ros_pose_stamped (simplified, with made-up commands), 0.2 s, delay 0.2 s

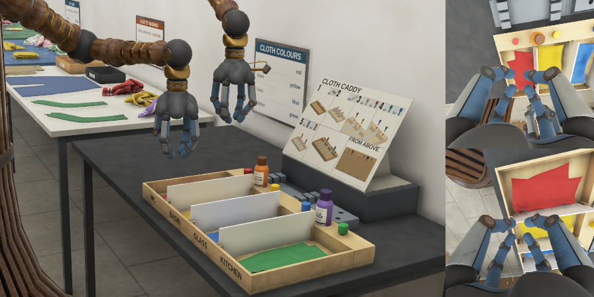R 564 -125 1007, 0 -1 -100, 91 -42 1, 30, tips 0 -25 179, 28 0 179, 0 25 179, -27 0 179. L 723 23 1083, 0 -1 -100, 92 -39 1, 30, tips 0 25 179, 28 0 179, 0 -25 178, -28 0 179. Base. Camera 730 -1793 1521, -2 96 -29, 100 3 3
right_pose: {position: {x: 0.5643, y: -0.1247, z: 1.0074}, orientation: {x: 0.842, y: 0.539, z: -0.002, w: 0.006}}
right_gripper: {position: 0.0298}
right_thumb: {thumb_x: 0.0000, thumb_y: -0.0249, thumb_z: 0.1789}
right_index: {index_x: 0.0279, index_y: -0.0003, index_z: 0.1791}
right_middle: {middle_x: 0.0002, middle_y: 0.0246, middle_z: 0.1789}
right_ring: {ring_x: -0.0274, ring_y: 0.0000, ring_z: 0.1788}
left_pose: {position: {x: 0.7230, y: 0.0231, z: 1.0831}, orientation: {x: 0.834, y: 0.552, z: -0.001, w: 0.006}}
left_gripper: {position: 0.0296}
left_thumb: {thumb_x: 0.0000, thumb_y: 0.0246, thumb_z: 0.1791}
left_index: {index_x: 0.0279, index_y: 0.0004, index_z: 0.1788}
left_middle: {middle_x: -0.0001, middle_y: -0.0246, middle_z: 0.1785}
left_ring: {ring_x: -0.0278, ring_y: -0.0003, ring_z: 0.1789}
base: {forward: 0.0000, left: 0.0000, turn_left: 0.000}

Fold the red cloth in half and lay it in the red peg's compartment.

right_pose: {position: {x: 0.5670, y: -0.1292, z: 1.0054}, orientation: {x: 0.842, y: 0.539, z: -0.002, w: 0.003}}
right_gripper: {position: 0.0300}
right_thumb: {thumb_x: 0.0000, thumb_y: -0.0250, thumb_z: 0.1789}
right_index: {index_x: 0.0281, index_y: -0.0003, index_z: 0.1794}
right_middle: {middle_x: 0.0002, middle_y: 0.0247, middle_z: 0.1789}
right_ring: {ring_x: -0.0270, ring_y: 0.0000, ring_z: 0.1786}
left_pose: {position: {x: 0.7257, y: 0.0184, z: 1.0813}, orientation: {x: 0.834, y: 0.552, z: -0.001, w: 0.004}}
left_gripper: {position: 0.0297}
left_thumb: {thumb_x: 0.0000, thumb_y: 0.0247, thumb_z: 0.1791}
left_index: {index_x: 0.0282, index_y: 0.0003, index_z: 0.1786}
left_middle: {middle_x: -0.0003, middle_y: -0.0239, middle_z: 0.1787}
left_ring: {ring_x: -0.0275, ring_y: -0.0003, ring_z: 0.1788}
base: {forward: -0.0163, left: 0.0288, turn_left: -0.006}
